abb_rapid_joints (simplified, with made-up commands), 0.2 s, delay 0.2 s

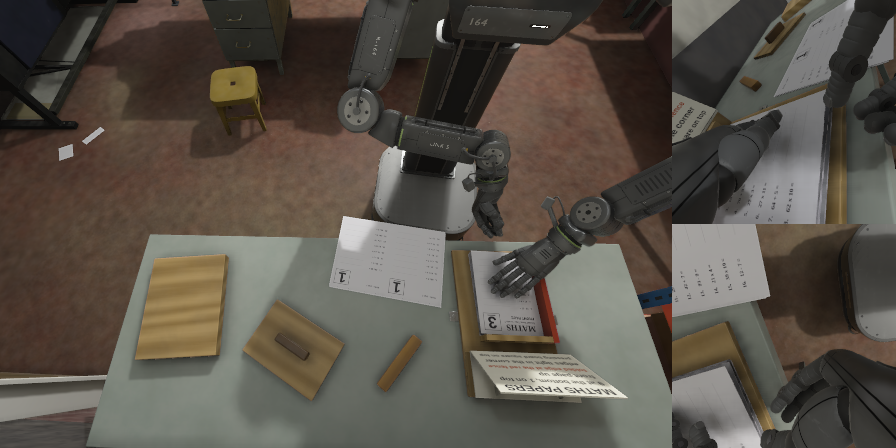R joints 41 18 -83 103 17 -70 -128, 446 75 775, 77 53 -35, -28 -20 -94, 15, tips 13 26 105, 18 53 106, 4 53 105, -10 54 102, -23 55 92. L joints 90 31 -145 93 162 13 -59, 513 131 735, 4 -5 -100, -72 69 -6, 26, tips 47 -87 63, 22 -121 81, 3 -130 85, -15 -122 82, -33 -103 71. Torso joints 709. Base. Camera 795 -216 1484, -40 -11 -91, -18 98 -4
T_ROB_R: MoveAbsJ [40.5,17.5,-82.8,103.5,17.1,-69.9,-128.4], v10, fine, tool0;
T_ROB_R: g_MoveTo 14.7;
T_ROB_R: Set_thumb [12.6,25.6,104.6];
T_ROB_R: Set_index [17.6,52.8,105.6];
T_ROB_R: Set_middle [3.8,53.1,105.4];
T_ROB_R: Set_ring [-10.1,53.6,101.8];
T_ROB_R: Set_little [-23.4,54.9,92.0];
T_ROB_L: MoveAbsJ [90.1,30.7,-144.7,92.5,161.7,12.9,-59.2], v10, fine, tool0;
T_ROB_L: g_MoveTo 26.2;
T_ROB_L: Set_thumb [46.6,-86.8,62.9];
T_ROB_L: Set_index [22.4,-121.2,80.9];
T_ROB_L: Set_middle [3.3,-129.9,84.8];
T_ROB_L: Set_ring [-14.7,-121.7,81.6];
T_ROB_L: Set_little [-33.1,-103.1,71.1];
Set_torso [709.2];
Set_base [0.0,0.0,0.0];

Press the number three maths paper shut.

T_ROB_R: MoveAbsJ [39.4,25.0,-81.8,108.1,15.9,-66.1,-129.3], v150, fine, tool0;
T_ROB_R: g_MoveTo 14.4;
T_ROB_R: Set_thumb [12.7,24.9,104.7];
T_ROB_R: Set_index [17.7,52.6,105.5];
T_ROB_R: Set_middle [3.0,53.7,105.6];
T_ROB_R: Set_ring [-10.1,53.6,101.7];
T_ROB_R: Set_little [-23.3,54.6,92.1];
T_ROB_L: MoveAbsJ [87.2,30.2,-142.9,86.0,157.5,8.7,-56.2], v150, fine, tool0;
T_ROB_L: g_MoveTo 26.3;
T_ROB_L: Set_thumb [47.2,-86.5,63.1];
T_ROB_L: Set_index [22.3,-121.0,81.6];
T_ROB_L: Set_middle [3.6,-130.4,84.3];
T_ROB_L: Set_ring [-15.2,-121.3,82.1];
T_ROB_L: Set_little [-33.0,-102.7,71.5];
Set_torso [713.9];
Set_base [0.0,0.1,0.0];
